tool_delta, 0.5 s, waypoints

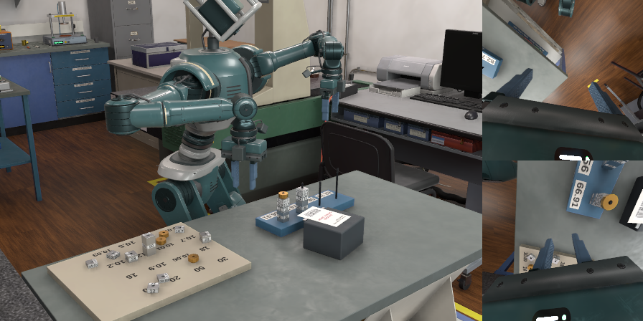R 1 541 1407, 0 100 0, 92 0 -38, 36. L 296 469 1877, 0 100 0, 41 0 91, 110. Base. Camera 678, 0 32 95, 100 1 0

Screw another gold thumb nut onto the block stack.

R378363549501499434500 L500500500 B500500500
